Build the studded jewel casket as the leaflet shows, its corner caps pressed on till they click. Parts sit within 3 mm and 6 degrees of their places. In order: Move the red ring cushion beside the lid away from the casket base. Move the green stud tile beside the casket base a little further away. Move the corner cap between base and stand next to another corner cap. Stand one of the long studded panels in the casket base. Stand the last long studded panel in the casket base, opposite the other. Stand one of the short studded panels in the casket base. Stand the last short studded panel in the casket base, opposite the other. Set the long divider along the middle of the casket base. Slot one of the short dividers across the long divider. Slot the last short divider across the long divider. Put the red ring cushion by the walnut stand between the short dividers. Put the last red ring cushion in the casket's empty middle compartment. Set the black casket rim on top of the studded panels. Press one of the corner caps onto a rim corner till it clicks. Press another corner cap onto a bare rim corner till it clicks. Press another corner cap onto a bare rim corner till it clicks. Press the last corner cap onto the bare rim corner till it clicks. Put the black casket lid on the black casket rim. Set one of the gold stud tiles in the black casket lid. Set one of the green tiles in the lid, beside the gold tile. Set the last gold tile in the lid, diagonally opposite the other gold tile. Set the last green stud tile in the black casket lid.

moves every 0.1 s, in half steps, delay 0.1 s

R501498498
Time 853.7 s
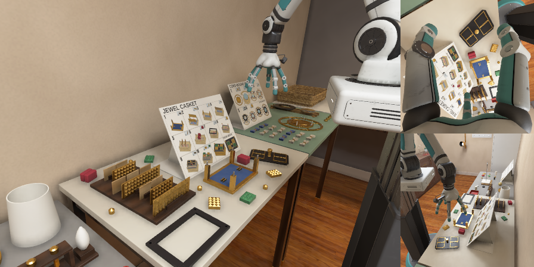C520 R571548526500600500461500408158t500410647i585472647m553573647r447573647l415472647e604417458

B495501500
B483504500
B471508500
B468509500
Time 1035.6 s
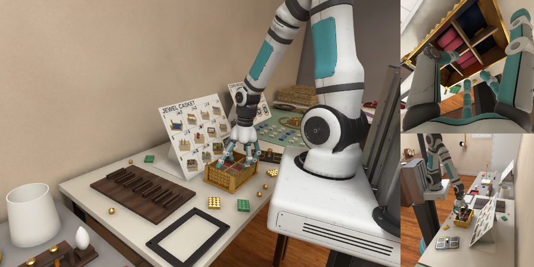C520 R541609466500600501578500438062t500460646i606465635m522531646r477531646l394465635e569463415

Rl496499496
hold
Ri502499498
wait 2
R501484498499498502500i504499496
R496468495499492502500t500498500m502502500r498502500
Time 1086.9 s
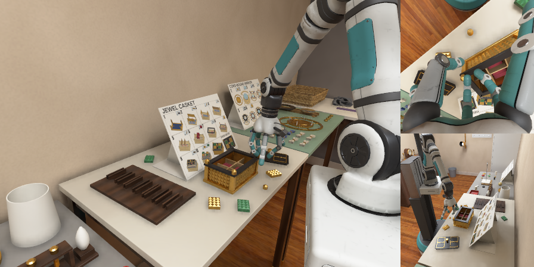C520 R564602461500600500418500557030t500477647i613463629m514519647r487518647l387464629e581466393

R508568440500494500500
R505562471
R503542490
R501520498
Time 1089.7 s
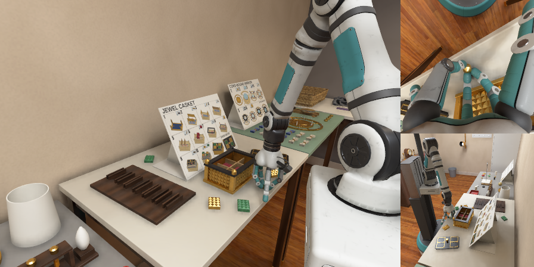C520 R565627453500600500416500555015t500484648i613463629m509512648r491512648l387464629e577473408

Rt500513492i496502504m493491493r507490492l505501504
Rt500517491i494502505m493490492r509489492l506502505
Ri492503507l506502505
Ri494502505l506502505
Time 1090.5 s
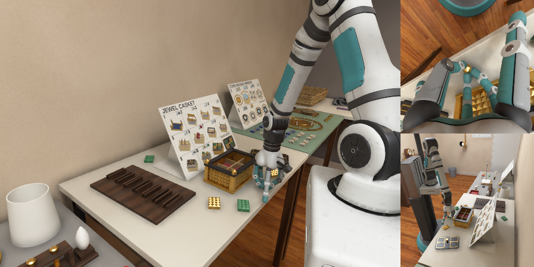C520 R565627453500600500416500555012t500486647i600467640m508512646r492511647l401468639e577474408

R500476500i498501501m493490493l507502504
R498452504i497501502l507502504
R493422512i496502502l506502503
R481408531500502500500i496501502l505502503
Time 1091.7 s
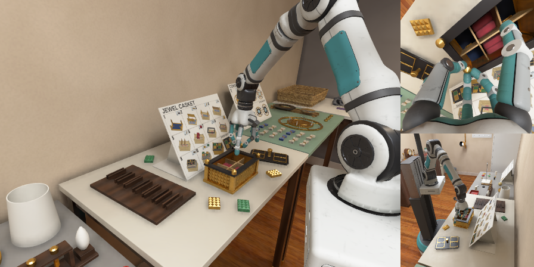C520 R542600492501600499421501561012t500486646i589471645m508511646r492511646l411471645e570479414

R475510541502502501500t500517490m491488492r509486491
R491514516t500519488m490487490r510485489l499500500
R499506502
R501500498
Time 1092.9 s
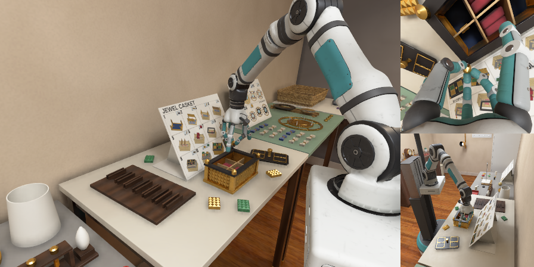C520 R538603498500600500421500562012t500486646i588471646m508511646r492511646l411471645e567483418

R501512498
R501512498
R502514496
R502518496
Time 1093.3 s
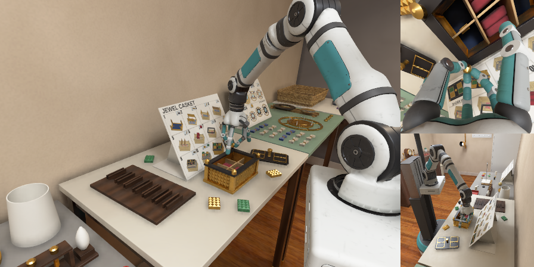C520 R538606498500600500421500562012t500486646i588471646m508511646r492511646l411471645e567485420

R501518498
R501518498
hold
Rt500520488m489486490r511485490
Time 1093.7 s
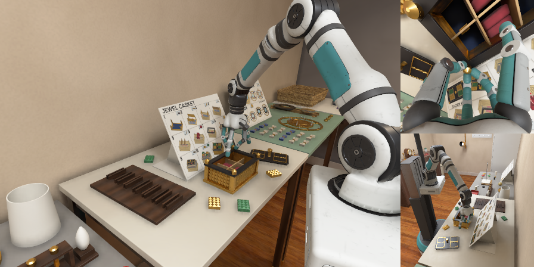C520 R538608498500600501421500562012t500486646i588471646m508511646r492511646l411471645e567486420

R501508498
R501502498
R501496498
R501492498
R501492498
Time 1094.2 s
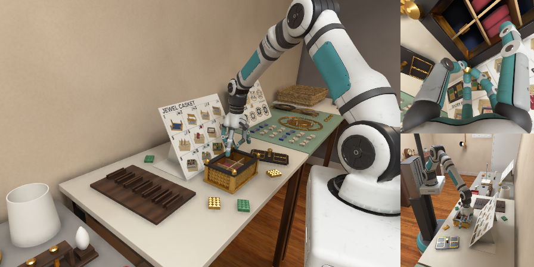C520 R538607498500600500421500562012t500486646i588471646m508511646r492511647l411471645e567485420

R501492498
hold
Rt500520487r511484488
Rt500515491m492489492r509488491
Rt500505497m497496497r503496497
Rt500499500m500501500r500501500
hold
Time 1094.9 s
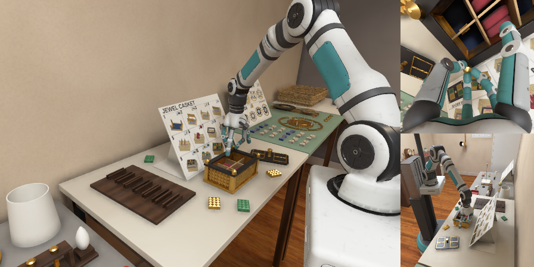C520 R538607498500600500421500562015t500484647i588471646m509512647r492512647l411471645e567485420

Rm500501500r500501500
Rt500500499m501501499r499500499
Rt500498499m502502499r498502499
Rt500494500i508497496m503504500r496505500l492497496
Ri515495492l487496492
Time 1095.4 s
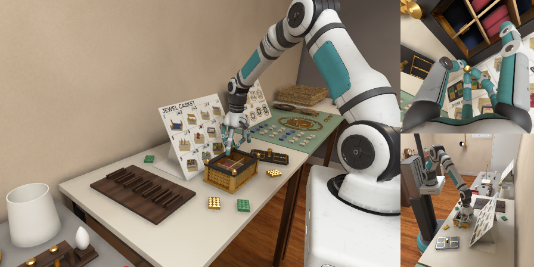C520 R538606499500600500421500562019t500482646i589471645m510514646r490514646l411471645e567485420

Rt500497500i518494488l484495490
Ri514496489r499501500l487496491
Rl490497492
Ri508498493l493498494
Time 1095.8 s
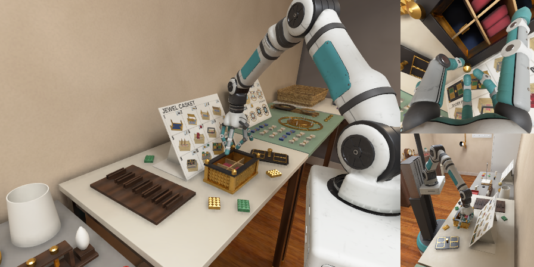C520 R538606498500600500421500562027t500478646i605466636m512517647r488517647l393465635e567485420

hold
Ri506498495
R502496496
R502484496i503499497l499499499
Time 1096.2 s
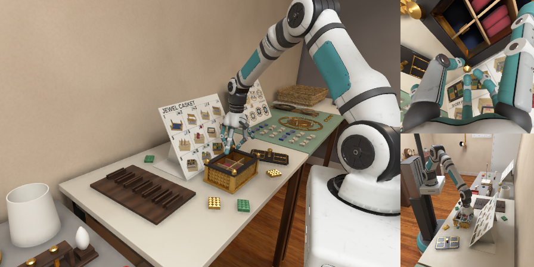C520 R538606498500600500421500562027t500478646i611464631m512517647r488517647l388464630e567485420

R504472500500504500500t500498500m501502500r499501500
R525464509500518500500t500496500m503503500r497503500
R548466520500534500500
R578480532500556500500
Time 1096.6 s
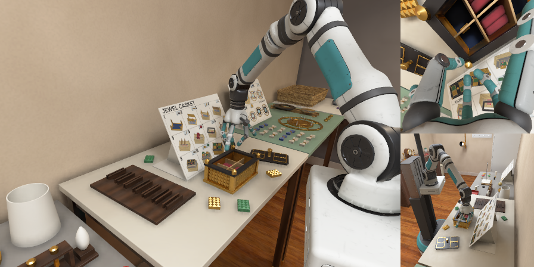C520 R541601500500600500427500569032t500475646i613464629m514519647r486519647l387463629e570483418

R598494542500570500500
R608504548500578500500
R609506546500578500500
R608504543500578500500
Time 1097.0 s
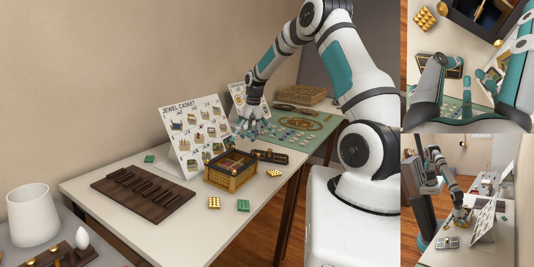C520 R565600511500600500478500598035t500474646i613464629m515520647r485520647l387463629e579486424

R604504543500576500500
R591518538501566498500
R570532529501550498500
R540536515503528499500
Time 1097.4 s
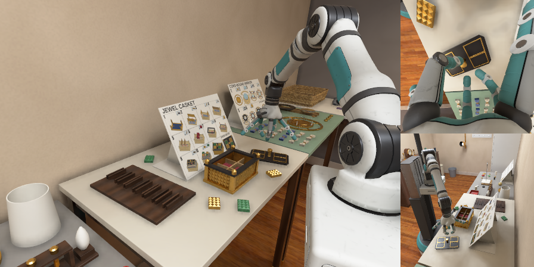C520 R583603518500600499522501597035t500474646i613464629m515520647r485520647l387463629e587492430

R514528503503512499500
R502516496
hold
hold
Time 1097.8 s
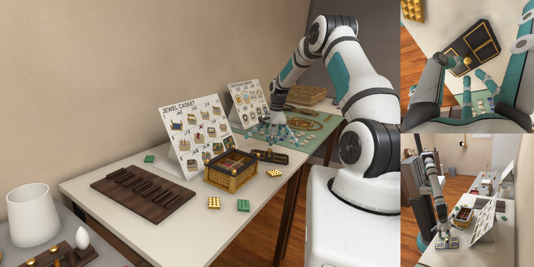C520 R586609520500600500531500595035t500474646i613464629m515520647r485520647l387463629e587494432

hold
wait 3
R501508498
R501520498
R501538498
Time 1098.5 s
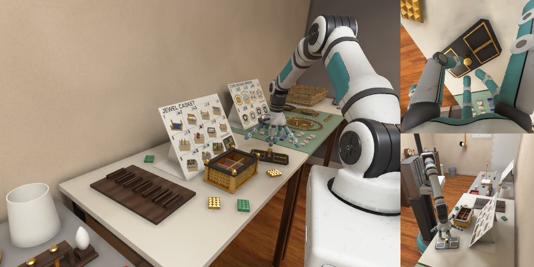C520 R586611520500600500531500595035t500474646i613464629m515520647r485520647l387463629e587495433

R500546500
R501540498
R501526498
R501512498
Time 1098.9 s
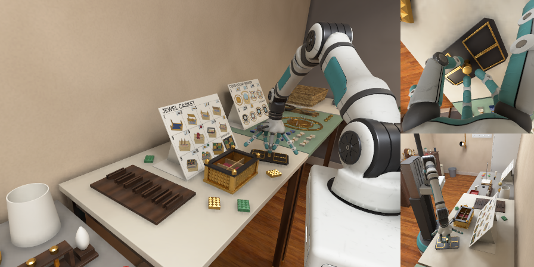C520 R586620520500600500531500595035t500474646i613464629m515520647r485520647l387463629e587499435

hold
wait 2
Rt500503500m497497500r503497500
Rt500505500m497496500r504496500
Rm497496500r504496500
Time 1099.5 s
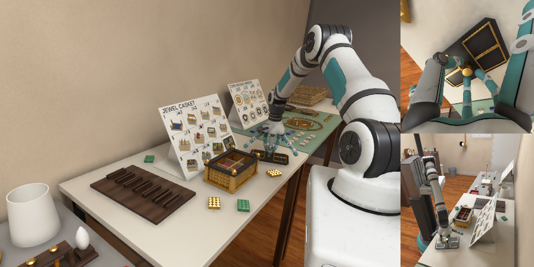C520 R586620520500600500531500595032t500476646i613464629m514519647r486519647l387463629e587500436

Rt500505500m497496500r503495500
Rt500505500m497496500r503495500
Rt500505500m496496500r503495500
Rt500503500m496495499r504495499
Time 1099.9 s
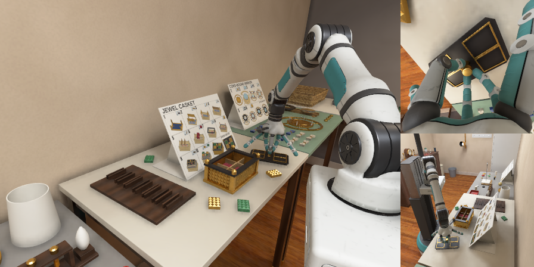C520 R586620520500600500531500595020t500482647i613464629m511514647r490514647l387463629e587500436

Rt500504498m497496498r503496497
Rt500513492i496501504m493491493r508490492l504502504
Rt500520487i494502505m489485488r511484488l506502505
Rt500522486i494502505m488484487r512483487l506502505
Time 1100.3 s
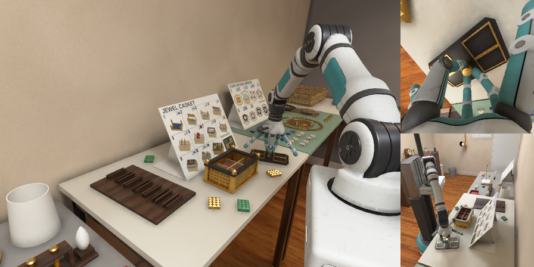C520 R586620520500600500531500595016t500484646i610465632m509513647r491513647l390464632e587500436

Rt500521487i494502505m489484488l506502505
Ri494502505l506502505
Ri494502505l506502505
Ri494502504l506502504
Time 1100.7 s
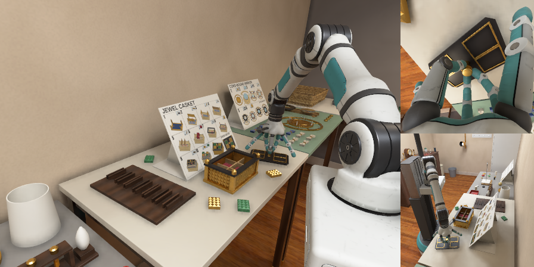C520 R586620520500600500531500595016t500484646i602467639m509513646r491513647l398467638e587500436

Rl506502504
Rl505502503
Ri496501502l506502503
R499494497i495501503
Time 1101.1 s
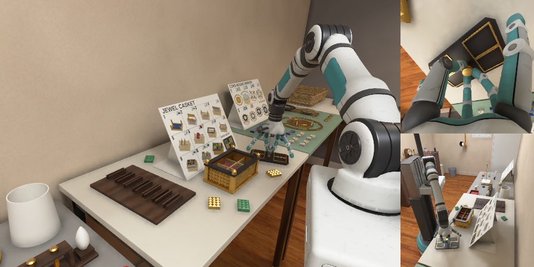C520 R586620520500600500531500595016t500484646i598469641m509513646r491513647l404469642e587500436

Ri495501503l505502502
Ri496501502l505502502
hold
R501494498
R501482498i498501501
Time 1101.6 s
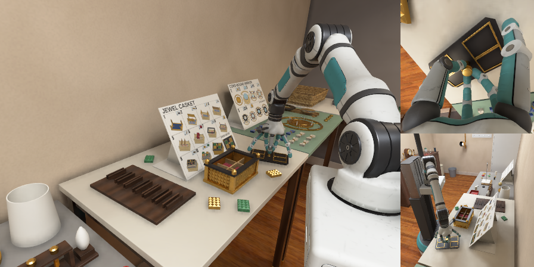C520 R586620520500600500531500595016t500484646i592470644m509513646r491513647l411471645e587500436

R500464496500498500500
R494432490500494500500
R485406482500488500500
R466396466500476500500
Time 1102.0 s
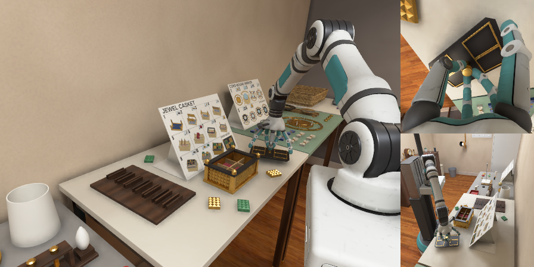C520 R584607519500600500527500596016t500484646i590471645m509513646r491513647l411471645e587492430

R447406446500464500500
R428428428500452500500
R417448418498444499500
R413462413497440501500
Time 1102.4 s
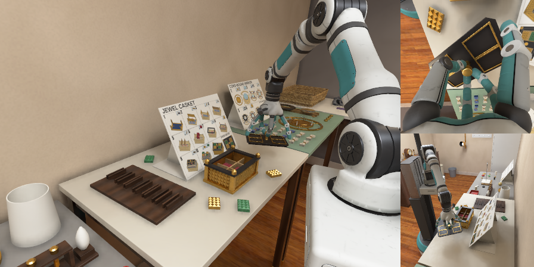C520 R570592505501600501494499600016t500484646i590471645m509513646r491513646l411471645e581479416

R413468413499440502500
R412470411500438500500
R412470411498438499500
R412474411497438501500
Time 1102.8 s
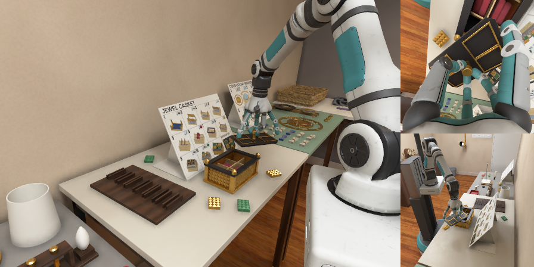C520 R554587488501600501455499589016t500484646i590471645m509513646r491513646l411471645e576470402

R415484414499442502500
R431516430499452502500
R453546452499466502500
R477554476497482501500
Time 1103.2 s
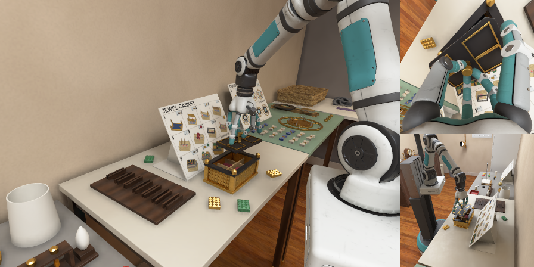C520 R536589471500600501423500564016t500484646i590471645m509513646r491513646l411471645e572468396

R493538492
R499518497500500500500
hold
hold
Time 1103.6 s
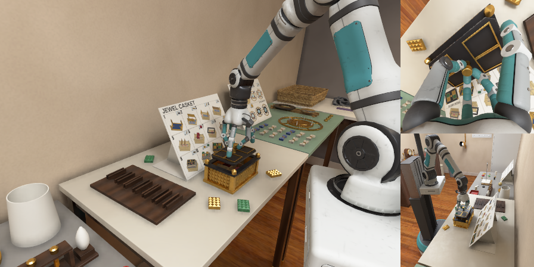C520 R535595470500600500421500562016t500484646i590471645m509513646r491513646l411471645e570469398

R503496499
hold
hold
R503498499t500521486i499500500m490483488r511483488
hold
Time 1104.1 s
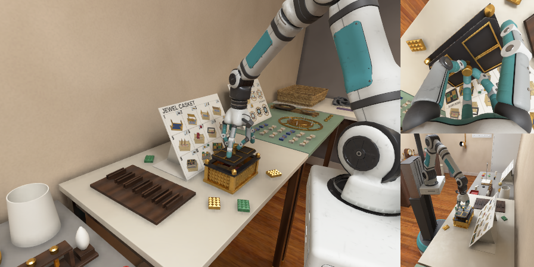C520 R535595470500600500421500562016t500484646i590471645m509513646r491513646l411471645e570469398

hold
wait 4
R502496501
R501498503500502500500
R499506502
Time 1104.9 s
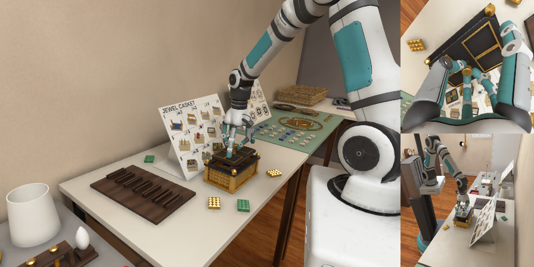C520 R535595471500600500422500562016t500484646i589471645m510512646r491512646l411471645e570470398

R500514500
R501518498
R503518499
R503516499
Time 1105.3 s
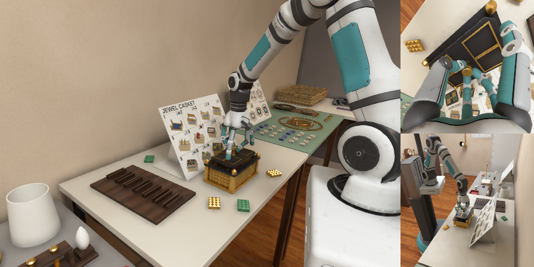C520 R535599471500600500422500563016t500484646i589471645m510512646r491512646l411471645e569471401

R501514498
R501508498
hold
hold
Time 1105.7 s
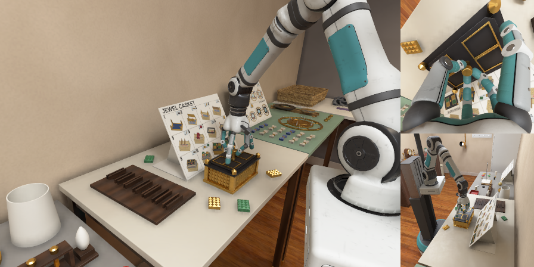C520 R535602471500600500422500563017t500483646i589471645m510513647r491513647l411471645e569472402

Rt500516491m491488492r508487492
Rt500506497m497496497r503496497
Rt500499500m501500500r500501500
hold
Rm500500499r499500500
R502500496t500500499m500500499r499500499
Rt500497499i502500499m502503499r498502499l498499499
Rt500493500i509497495m504506500r496506500l491497496
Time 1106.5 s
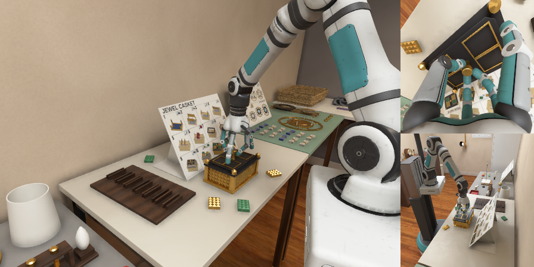C520 R535602471500600500422500563021t500481646i589471645m511514646r489515647l411471645e569472402

Ri513496492r496506500l484495491
Rt500498501i513496492m502503501r498504501l485495490
Ri511496492r499501500l488496491
Ri509497494l491497493
